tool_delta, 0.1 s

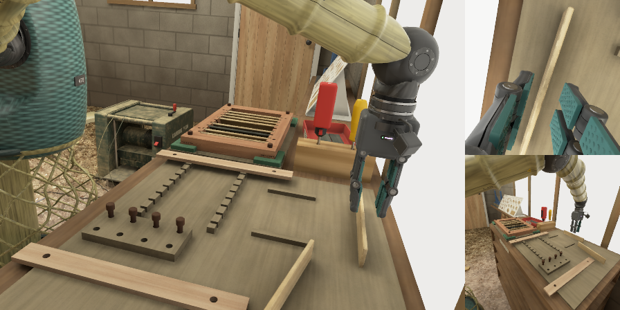R 251 261 505, 0 100 0, -95 0 30, 30. Base. Camera 344, 3 36 93, 100 -7 0

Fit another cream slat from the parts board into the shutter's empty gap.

R496500508500500500492 B500500500
